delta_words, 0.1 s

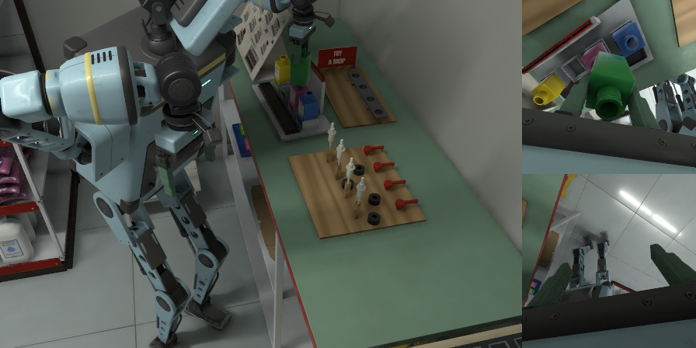R -140 663 747, 0 100 0, -56 0 -83, 110. L 128 840 1516, -1 100 -1, -45 -2 -89, 51. Base. Camera 1091, 0 67 75, 100 0 0

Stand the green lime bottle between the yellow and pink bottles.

R right 0 L left 11 away 57 ccw 25 close 10
